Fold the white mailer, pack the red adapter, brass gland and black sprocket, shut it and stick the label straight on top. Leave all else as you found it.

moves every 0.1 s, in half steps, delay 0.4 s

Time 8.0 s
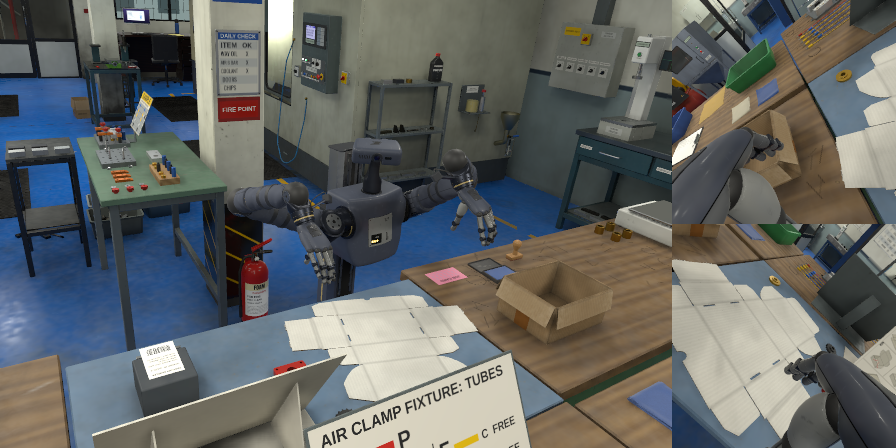C524 R495677569500600500563500422096t515488623i521606624m504606625r487607622l472604602e428659640 L605655594500600500437500578096t515512623i521394624m504394625r487393622l472396602e618641680

hold
R500498500 L500498500
R500492500e500492500 L500492500e500492500
R500484500e500484500 L500486502e500484500
R500478502e500478500 L500478502e502478500
R500472502e500472500 L500472502e500472500
R500466500e500466500 L500466500e500466500
R500460500e500462500 L500460500e498462500
R500454500e502458498 L500454500e496458499
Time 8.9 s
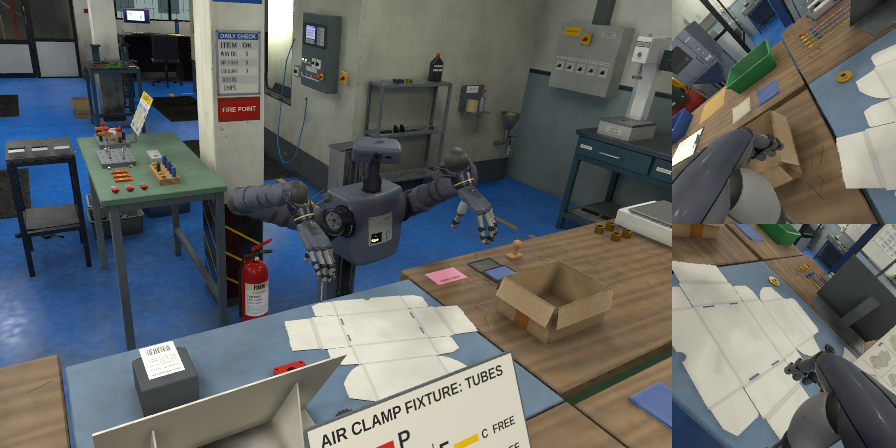C524 R495675569500600500563500422096t515488623i521606624m504606625r487607622l472604602e428656640 L605652594500600500437500578096t515512623i521394624m504394625r487393622l472396602e618638680

R500450500e502456498 L500450500e494456499
R500454500e502456498 L500452500e496456501
R500456502e500458500 L500456502e500458500
R500458502e500460500 L500460502e502460500
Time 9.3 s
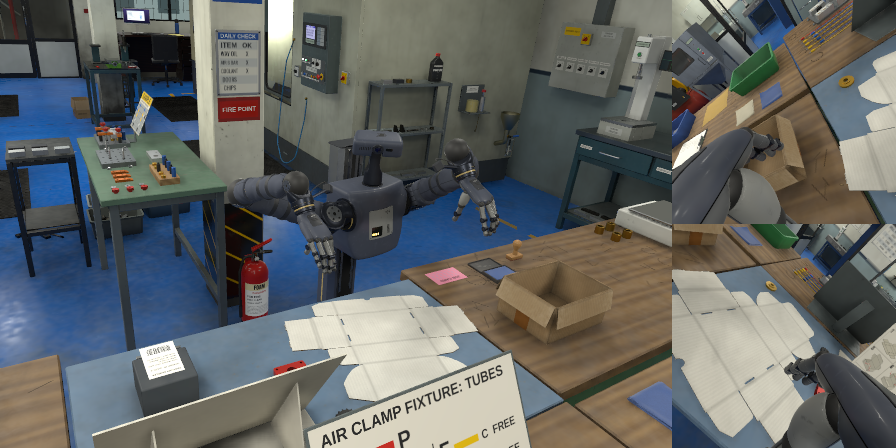C524 R495667569500600500563500422096t515488623i521606624m504606625r487607622l472604602e428648640 L605644594500600500437500578096t515512623i521394624m504394625r487393622l472396602e618630680

R500460500e500460500 L500460500e500460500
R502460500e500460500 L500460500e500460500
R500462500e500460500 L500462500e502460500
R500460500e500460500 L500460500e502460500
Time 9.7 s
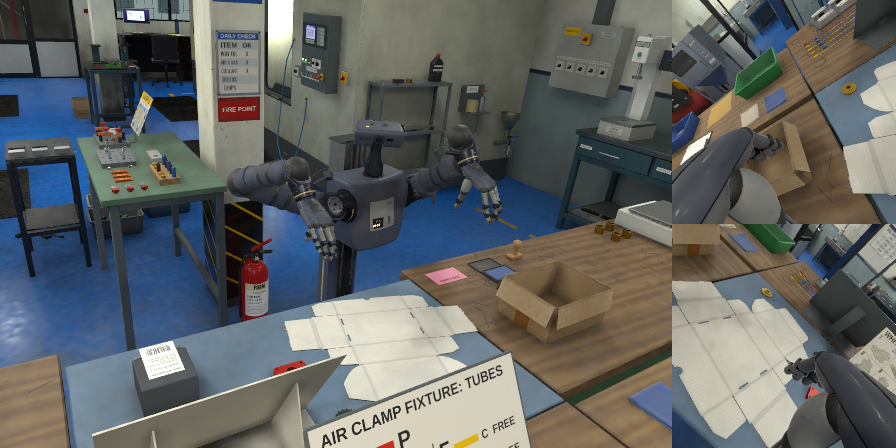C524 R495657569500600500563500422096t515488623i521606624m504606625r487607622l472604602e428638640 L605634594500600500437500578096t515512623i521394624m504394625r487393622l472396602e617620680

R500456500e500458500 L502456500e500458500
R500454502e500456500 L500454502e498456500
R500458502e500458500 L500458502e500458502
R500460500e500460500 L500462500e502460500
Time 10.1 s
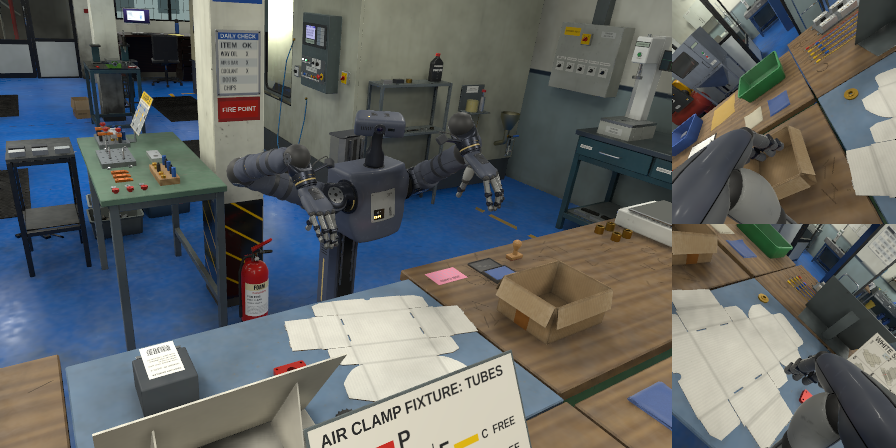C524 R495648569500600500563500422096t515488623i521606624m504606625r487607622l472604602e428629640 L605625594500600500437500578096t515512623i521394624m504394625r487393622l472396602e617612680

R500458500e500458500 L500458500e500458500
R500458500e500458500 L500458500e500458500
R500460500e500458500 L500460500e500458500
R500458502e500458500 L500458500e500458500
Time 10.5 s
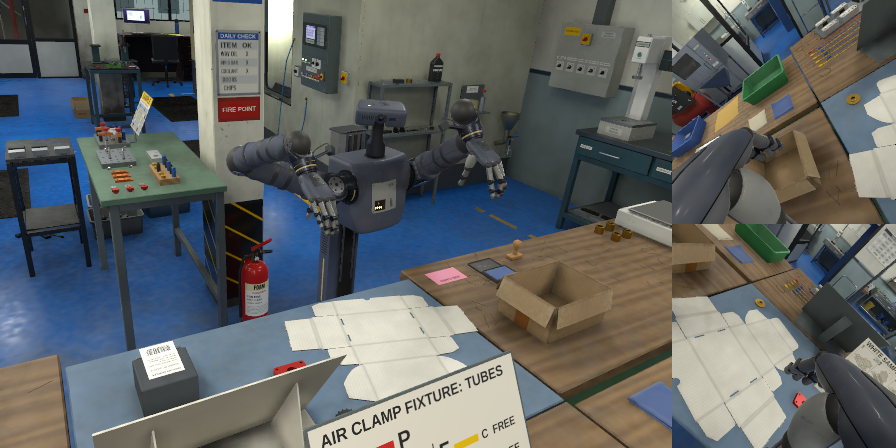C524 R495638569500600500563500422096t515488623i521606624m504606625r487607622l472604602e428620640 L605616594500600500437500578096t515512623i521394624m504394625r487393622l472396602e617602680

R500458502e500458500 L500458502e502458500
R500456500e500458500 L500456502e500458500
R500458500e500458500 L502458500e500458500
R500458500e500458500 L500458500e500458500
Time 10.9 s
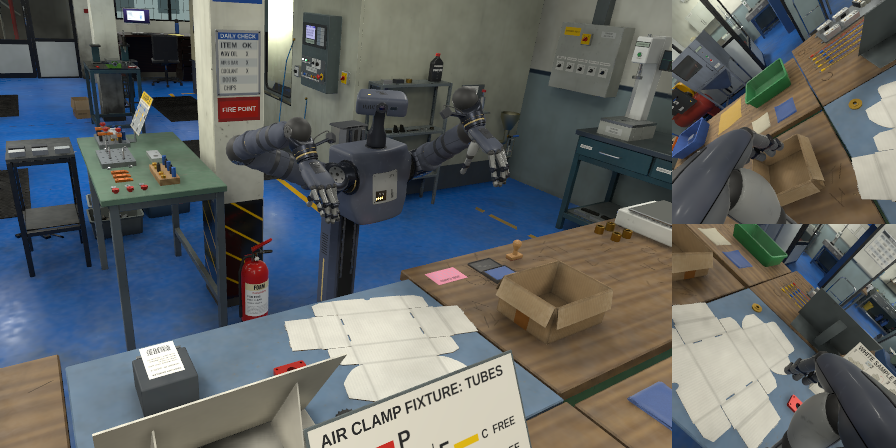C524 R495629569500600500563500422096t515488623i521606624m504606625r487607622l472604602e428611640 L605607594500600500437500578096t515512623i521394624m504394625r487393622l472396602e617593680

R500460500e500458500 L500460500e502460500
R500458500e500458500 L500458502e500458500
R502458502e500458500 L500458502e498458500
R502460502e500460500 L500460500e500460500
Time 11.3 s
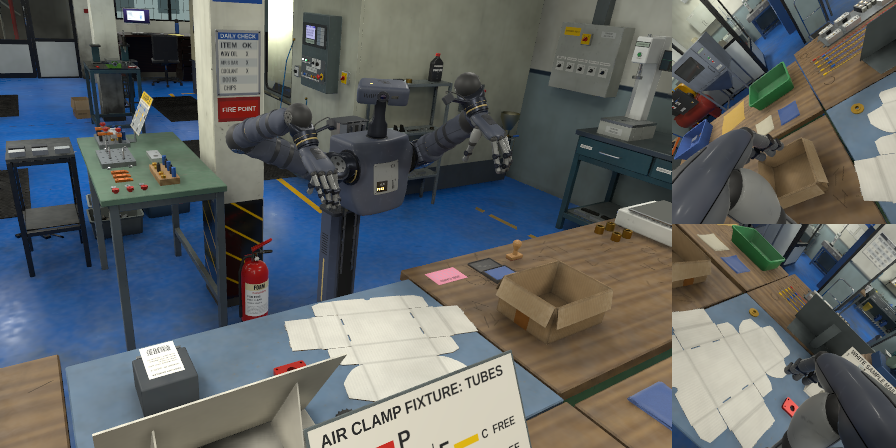C524 R495620569500600500563500422096t515488623i521606624m504606625r487607622l472604602e428602640 L605597594500600500437500578096t515512623i521394624m504394625r487393622l472396602e617584680

R500458500e500460500 L500458500e500458500
R500458500e500460500 L500458500e500458500
R500460500e500460500 L500460500e502460500
R500458502e500458500 L500458502e500458500
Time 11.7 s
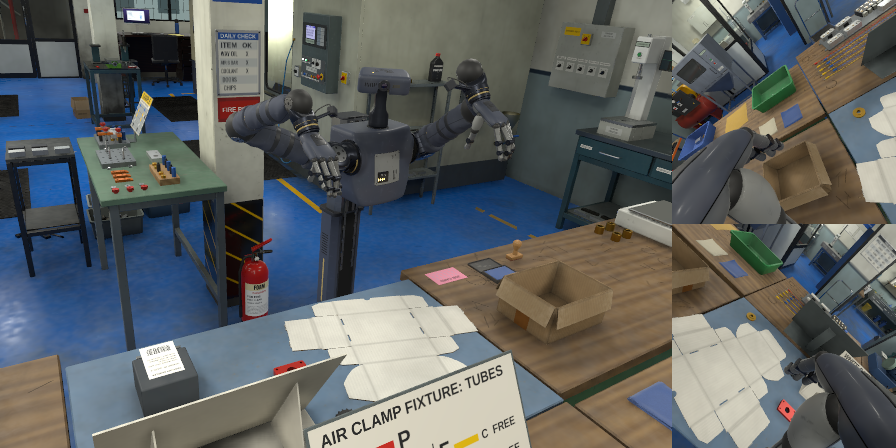C524 R495611569500600500563500422096t515488623i521606624m504606625r487607622l472604602e429593640 L605588594500600500437500578096t515512623i521394624m504394625r487393622l472396602e617575680

R500458500e500458500 L500458502e500458500
R500458500e500460500 L500460502e500460500
R500460500e500462500 L500462500e500462500
R500462502e500462500 L502462500e500462500
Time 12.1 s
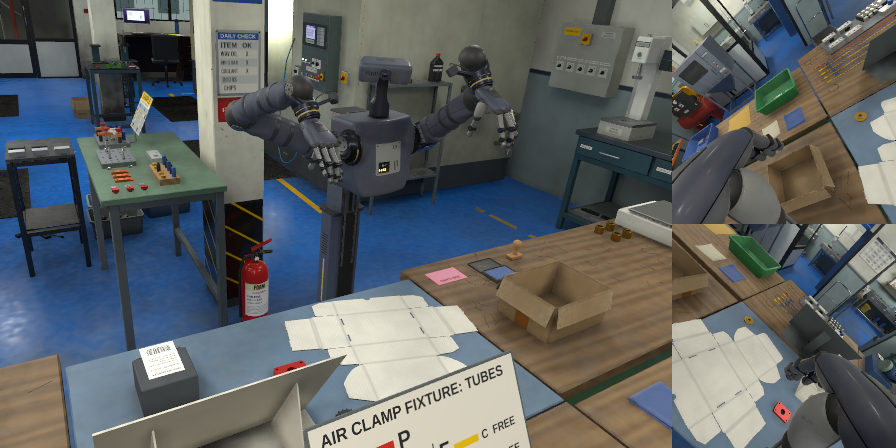C524 R495601569500600500563500422096t515488623i521606624m504606625r487607622l472604602e428584640 L605578594500600500437500578096t515512623i521394624m504394625r487393622l472396602e617566680

R500464502e498462500 L500462500e502462500
R500468500e498462502 L500466500e506462501
R500474500e498466502 L500474502e508466500
R500480500e498476502 L502482502e506478501
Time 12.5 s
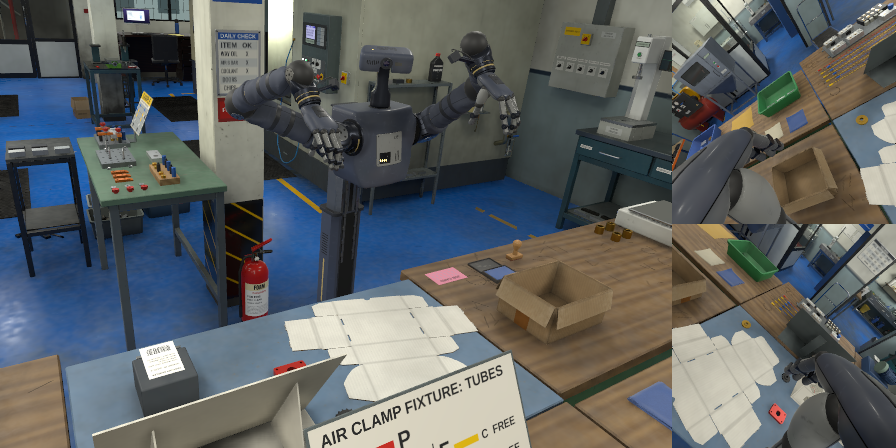C524 R495593569500600500563500422096t515488623i521606624m504606625r487607622l472604602e429575640 L605571594500600500437500578096t515512623i521394624m504394625r487393622l472396602e617557680

R502486500e500488500 L500488500e502488500
hold
R500498500
L500498500
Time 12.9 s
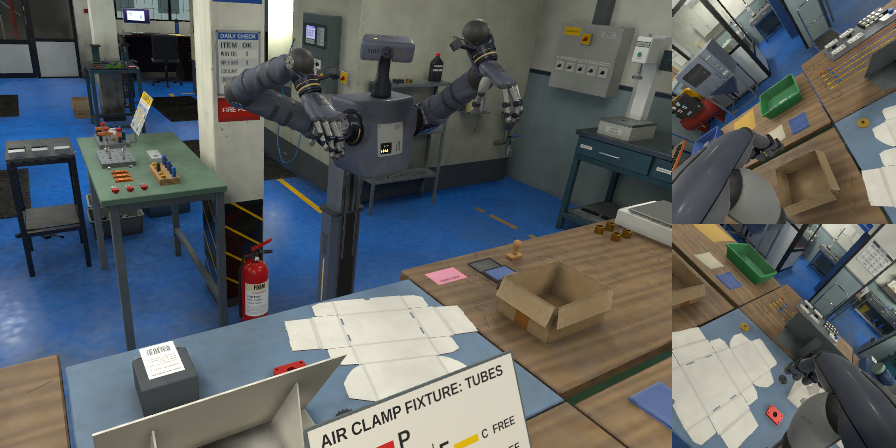C524 R495587569500600500563500422096t515488623i521606624m504606625r487607622l472604602e428568640 L605564594500600500437500578096t515512623i521394624m504394625r487393622l472396602e619550680

hold
R500498502
hold
B500500496
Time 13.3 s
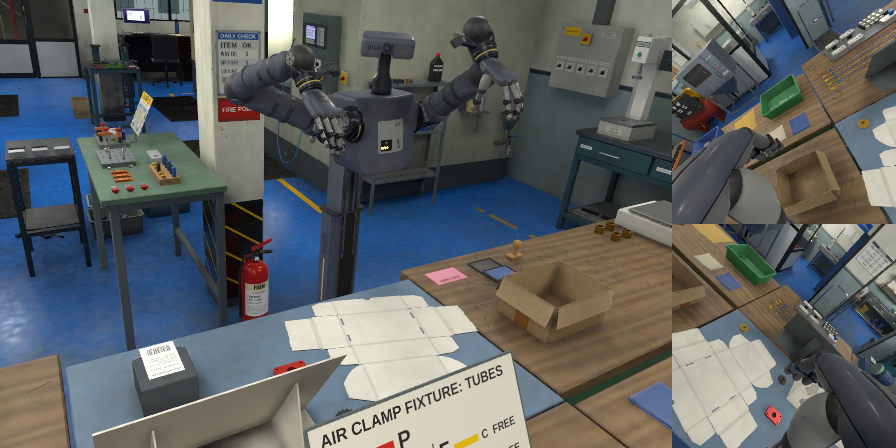C524 R495586569500600500563500422096t515488623i521606624m504606625r487607622l472604602e428568640 L605563594500600500437500578096t515512623i521394624m504394625r487393622l472396602e618550680

B500500489
B500500481
B501500473
R496500501 B501500466
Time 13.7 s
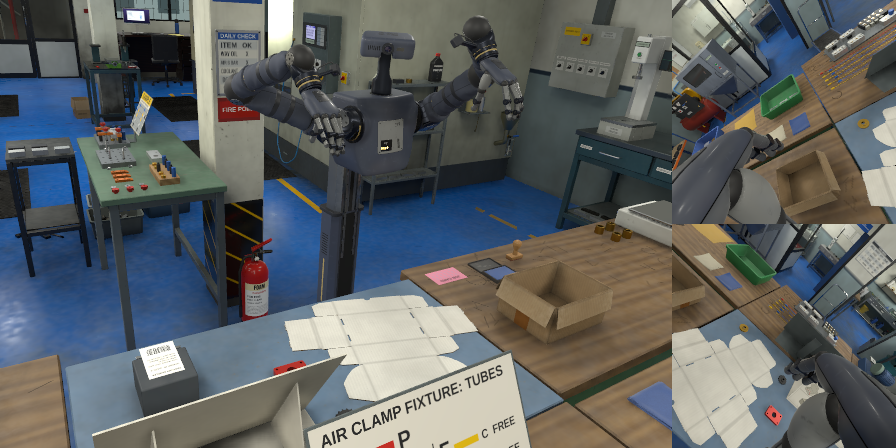C524 R495586569500600500563500422096t515488623i521606624m504606625r487607622l472604602e428567640 L605563593500600500437500578096t515512623i521394624m504394625r487393622l472396602e618550680

L498500498 B501500459
B501500452
R498498502 B501500446
L498498502 B501500441
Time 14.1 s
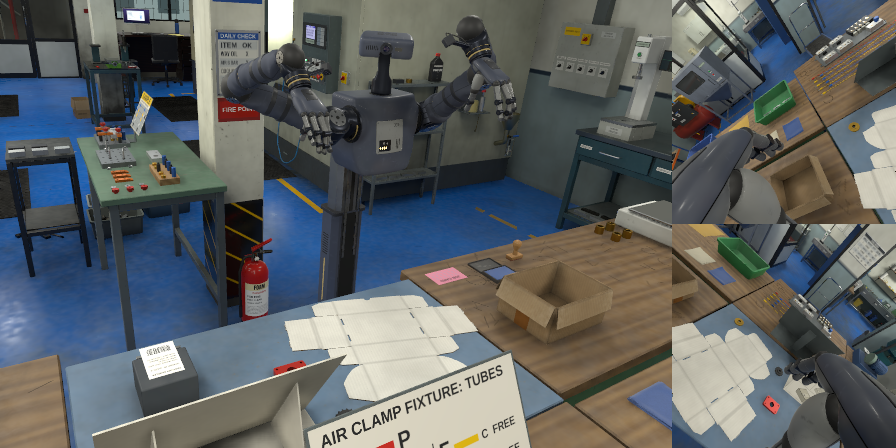C524 R484586572500600500557500418096t515488623i521606624m504606625r487607622l472604602e422568648 L595563588500600500443500582096t515512623i521394624m504394625r487393622l472396602e615550673

L497498503 B501500436
R498500502 B501500430
B501500426
B502500423
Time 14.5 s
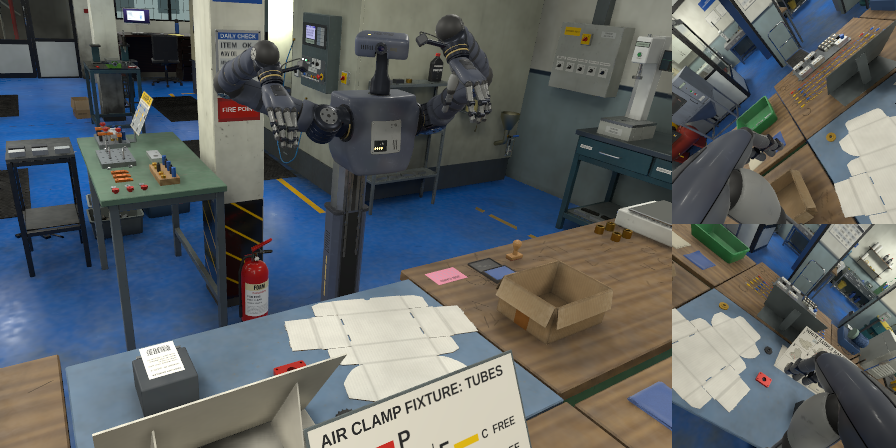C524 R461586581500600500543500410096t515488623i521606624m504606625r487607622l472604602e413568667 L574563579500600500457500590096t515512623i521394624m504394625r487393622l472396602e607550660

B502500421
B502500419
R500498502 B501500417
B501500416
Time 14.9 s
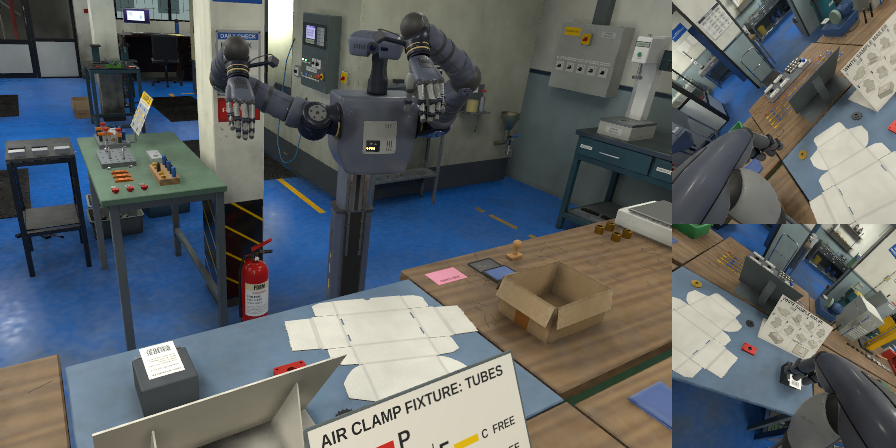C524 R433586600500600500522500402096t515488623i521606624m504606625r487607622l472604602e405568694 L542563573500600500478500598096t515512623i521394624m504394625r487393622l472396602e593550644

B502500417
B502500418
B501500419
B501500422
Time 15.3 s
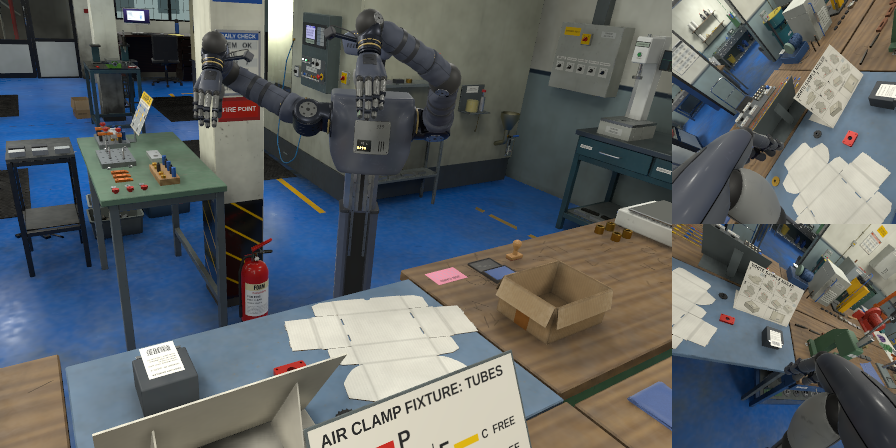C524 R408586628500600500497500400096t515488623i521606624m504606625r487607622l472604602e404568726 L507563574500600500503500600096t515512623i521394624m504394625r487393622l472396602e573550631

B502500425
B502500429
B501500433
R502500498 B501500439
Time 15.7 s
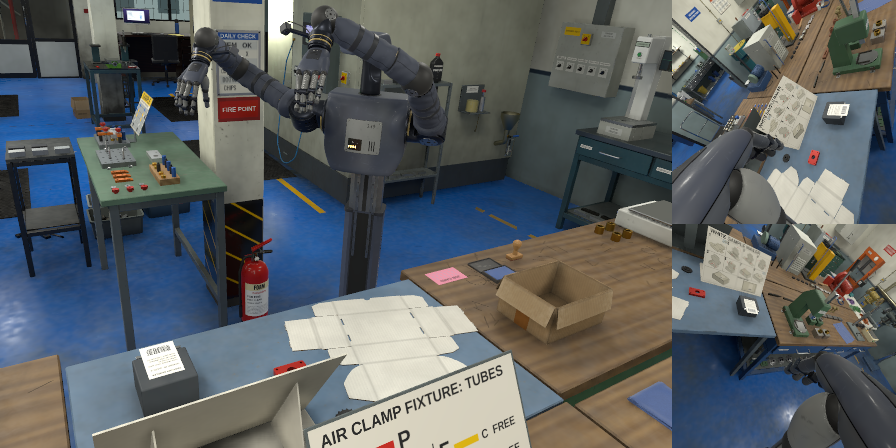C524 R390586660500600500473500404096t515488623i521606624m504606625r487607622l472604602e410568756 L473563584501600500527500596096t515512623i521394624m504394625r487393622l472396602e551550623

B501500444
B501500450
B501500457
R502500498 L502500498 B501500464
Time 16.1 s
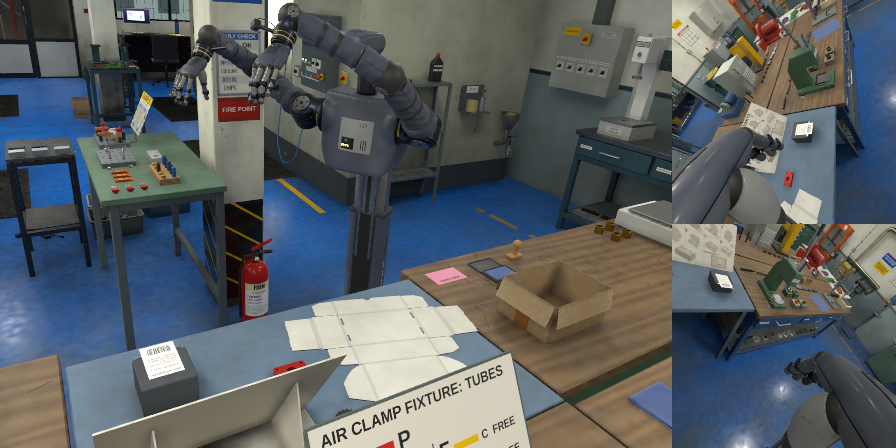C524 R382586690500600500454500411096t515488623i521606624m504606625r487607622l472604602e421568780 L447563599501600500546500589096t515512623i521394624m504394625r487393622l472396602e532550621

B501500471
B501500478
R502498498 L503500497 B500500486
R501498496 B500500494
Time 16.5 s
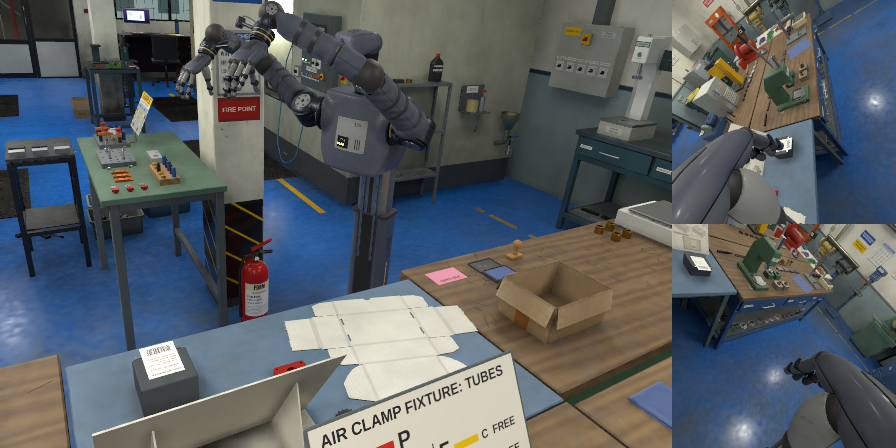C524 R379586710500600500442500418096t515488623i521606624m504606625r487607622l472604602e430568794 L432563611500600500558500582096t515512623i521394624m504394625r487393622l472396602e519550621

L503500497 B506500499
B517500500
B531500500
B543500500
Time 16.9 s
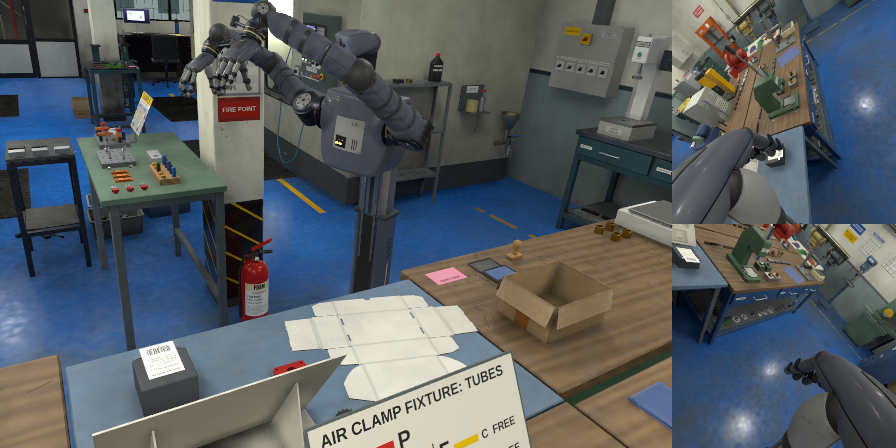C524 R379586717500600500438500421096t515488623i521606624m504606625r487607622l472604602e434568798 L428563616500600500562500579096t515512623i521394624m504394625r487393622l472396602e515550622

B553500500
B559500500
B561500500
B559500500
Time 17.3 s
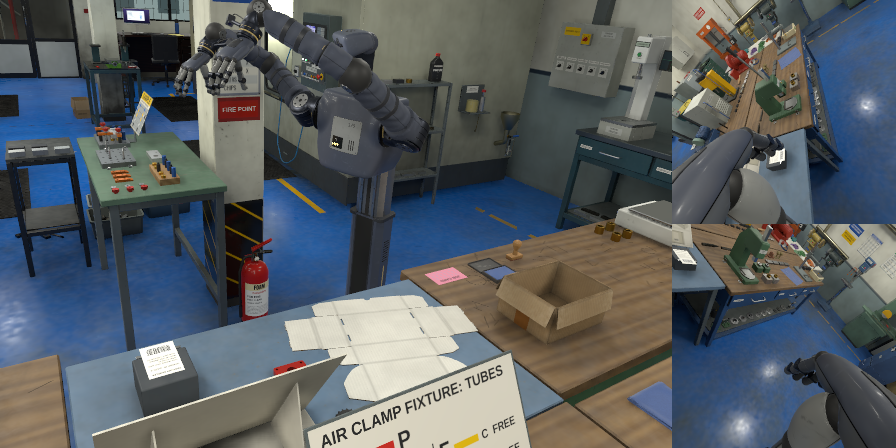C524 R373585708500600499438499421096t515488623i521606624m504606625r487607622l472604602e426568788 L422562607500600499562501579096t515512623i521394624m504394625r487393622l472396602e508550612

L505496505 B554500500
B545500500
B533500500
B519500500
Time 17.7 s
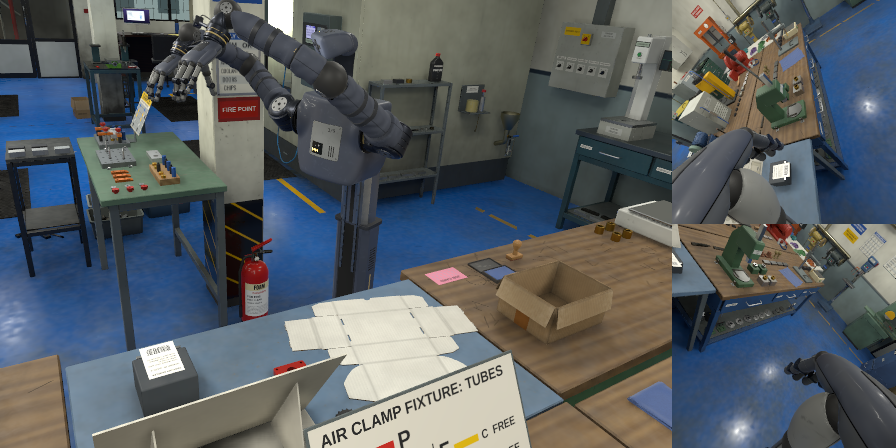C524 R356586686500600500439500421096t515488623i521606624m504606625r487607622l472604602e410567768 L404564585500600500562500579096t515512623i521394624m504394625r487393622l472396602e492550591

B507500501
B501500508
B500500519
B501500530
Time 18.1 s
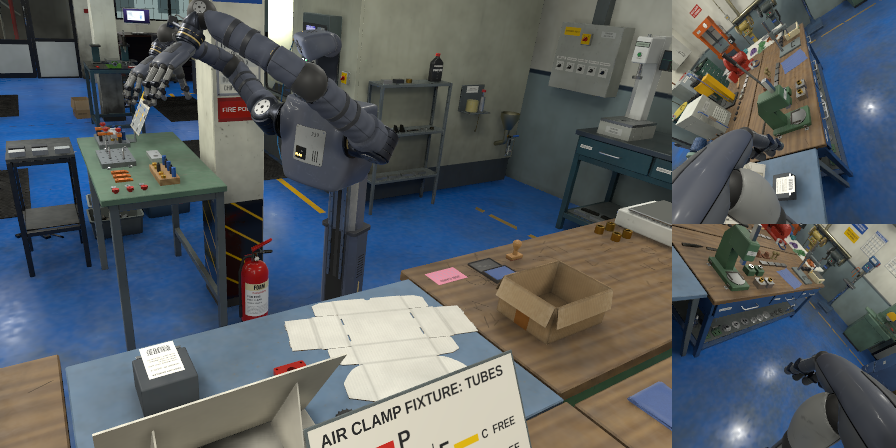C524 R346586673500600500439501421096t515488623i521606624m504606625r487607622l472604602e401567756 L394564572501600500562499579096t515512623i521394624m504394625r487393622l472396602e483550580

R498502488 L497504486 B503500540
B504500549
R500500492 L502502491 B504500557
R504498499 B504500564
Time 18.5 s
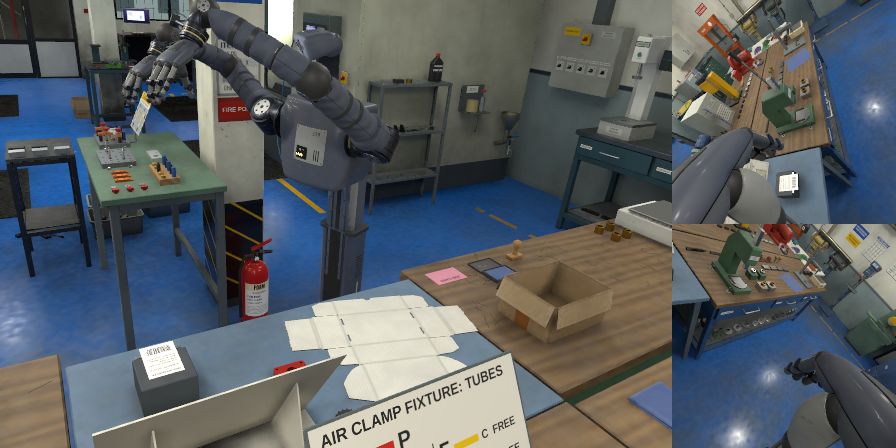C524 R347585668500600499442499418096t515488623i521606624m504606625r487607622l472604602e397568751 L401562570500600499558501582096t515512623i521394624m504394625r487393622l472396602e487550578

B504500570
R504498501 B505500574
B505500577
B505500579
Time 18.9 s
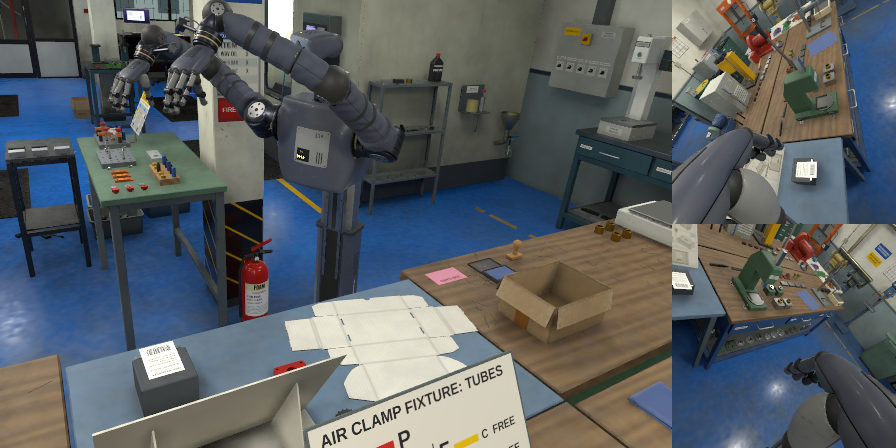C524 R348586639500600500457500410096t515488623i521606624m504606625r487607622l472604602e384567731 L418563551501600500543500590096t515512623i521394624m504394625r487393622l472396602e502550576

B506501580
B506500578
B505500575
B504500570
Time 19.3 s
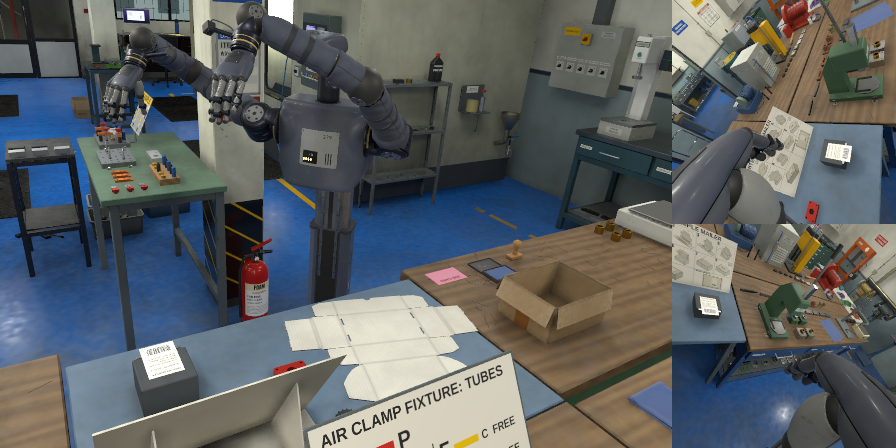C524 R359586603500600500479500402096t515488623i521606624m504606625r487607622l472604602e372567701 L447563534500600500521500598096t515512623i521394624m504394625r487393622l472396602e523550577

B504500565
B504500558
B504500550
B503500541
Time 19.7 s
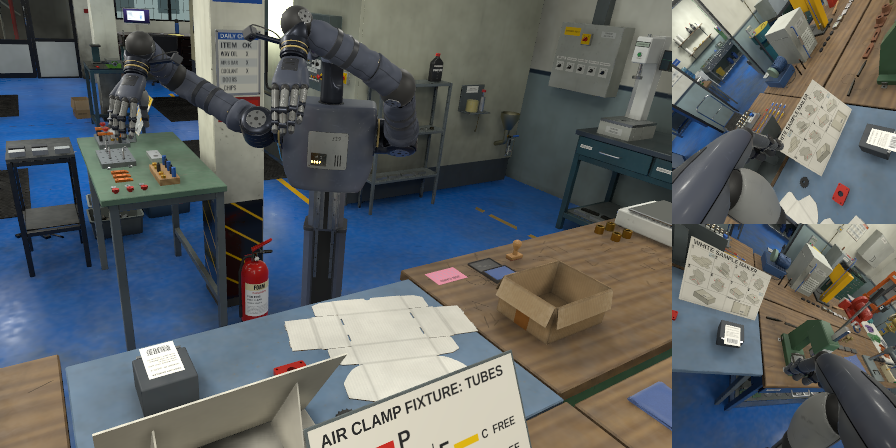C524 R377586571500600500502500400096t515488623i521606624m504606625r487607622l472604602e368567669 L479563523500600500498500600096t515512623i521394624m504394625r487393622l472396602e543550583

R498500502 L498500502 B502500531
B502500521
R497498505 L497498503 B501500510
R495500503 L494498501
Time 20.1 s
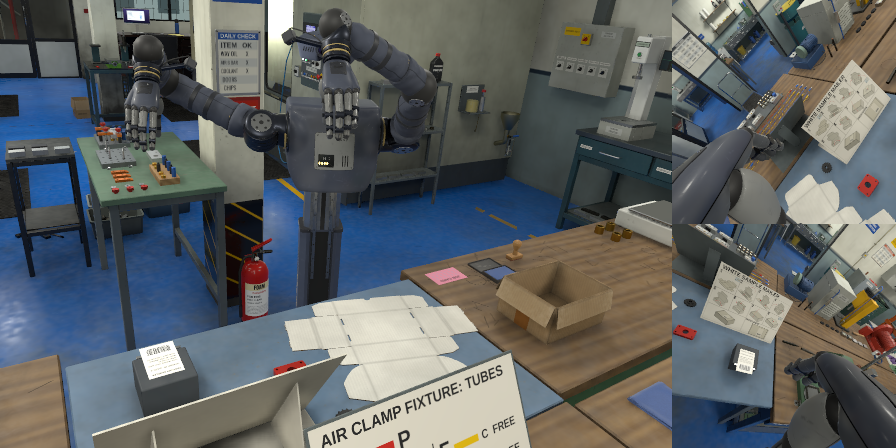C524 R394586552500600500517500401096t515488623i521606624m504606625r487607622l472604602e369567647 L501563521500600500483500599096t515512623i521394624m504394625r487393622l472396602e555550590

R497500503
hold
hold
hold
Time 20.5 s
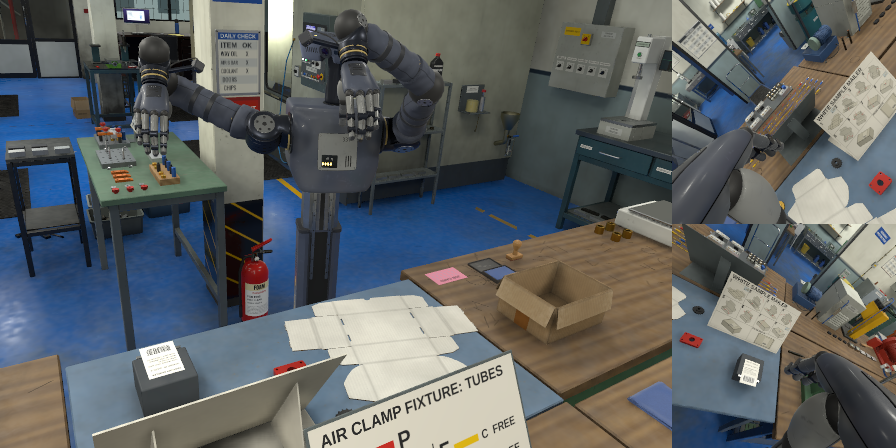C524 R398586548500600500521500402096t515488623i521606624m504606625r487607622l472604602e370567642 L507563521500600500479500598096t515512623i521394624m504394625r487393622l472396602e558550592

hold
hold
L500500500
hold
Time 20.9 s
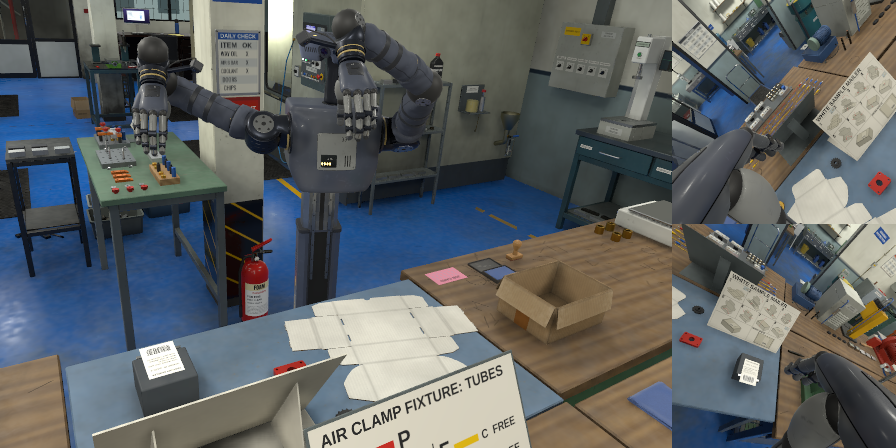C524 R398586548500600500521500402096t515488623i521606624m504606625r487607622l472604602e370568642 L506563521500600500479500598096t515512623i521394624m504394625r487393622l472396602e557550592

hold
L500500500
L496504501501502504500
L490510500502502510500
L484516501505504515500e511506496
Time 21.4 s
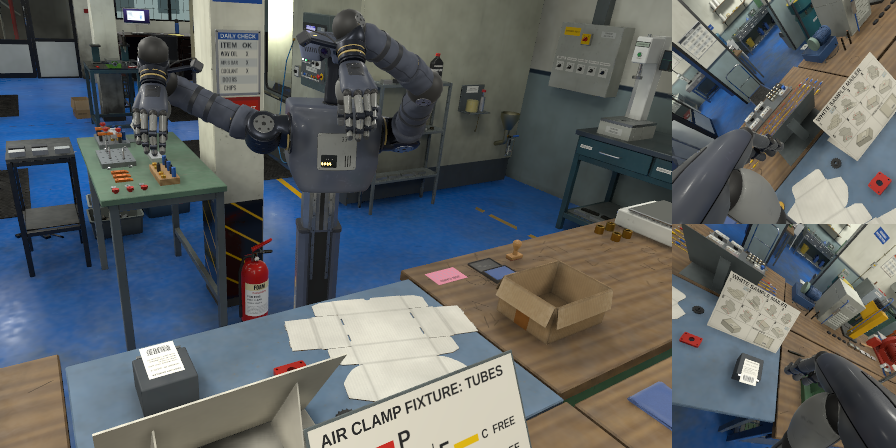C524 R397586548500600500521500402096t515488623i521606624m504606625r487607622l472604602e370568642 L506563521500600500479500598096t515512623i521394624m504394625r487393622l472396602e557550591

L476520501508504521500e514508497
L472524504510504529500e519514492
L465528507512504536500e526520488
L459528511515504542500e528522488
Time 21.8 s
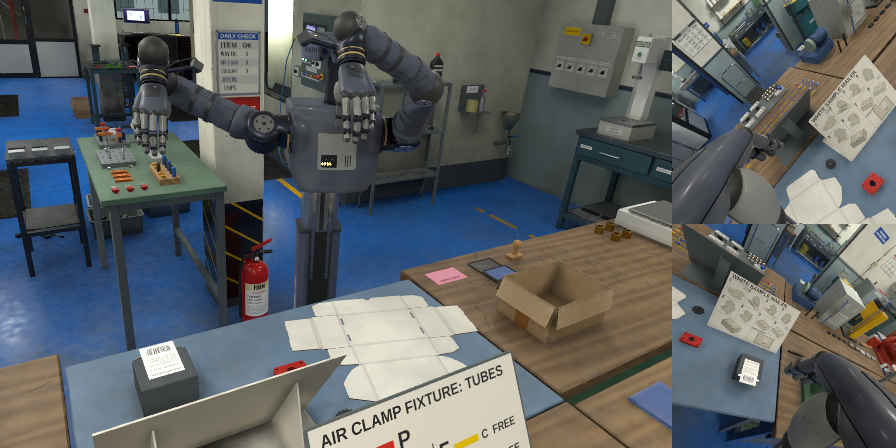C524 R398586548500600500521500402096t515488623i521606624m504606625r487607622l472604602e370568642 L503566521492600503482496598096t515512623i521394624m504394625r487393622l472396602e559551591

L456526515520504547500e532524487
L453522520525502552500e534528487
L451516527531500557500e536532486
L451508531536496562500e540536487
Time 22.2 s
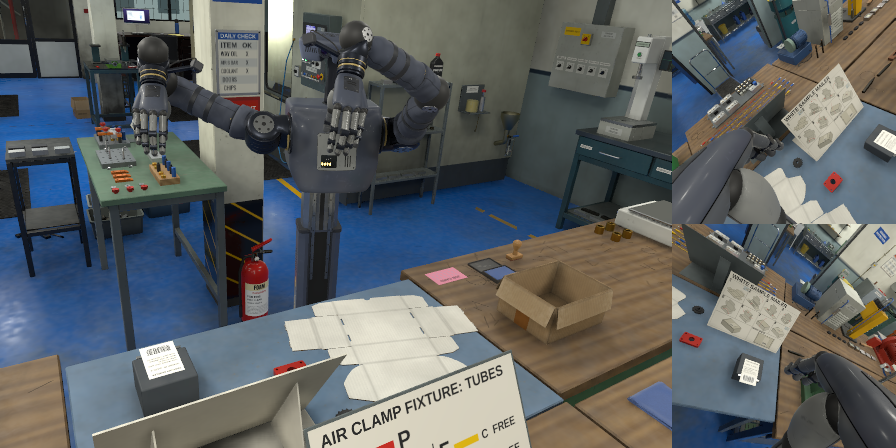C524 R398586548500600500521500402096t515488623i521606624m504606625r487607622l472604602e370568642 L495571523469594512487484598096t515512623i521394624m504394625r487393622l472396602e564555589

L458496532543492567500e542540487
L464486532551490569500e545544490
L473476528558488570500e545548492
L486466521566484572500e548552494
